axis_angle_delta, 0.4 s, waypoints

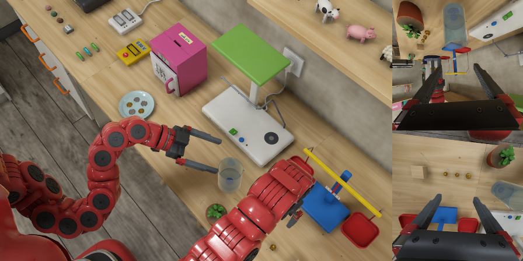R 645 -301 134, 0 1 -100, 0 100 1, 80. L 612 -82 190, 59 -66 -47, 74 67 0, 80. Camera 303 -429 1152, 29 40 -87, 76 -65 -4

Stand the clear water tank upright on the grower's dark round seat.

right position: 0.0 0.0 -4.0
left position: 0.0 0.0 -4.0
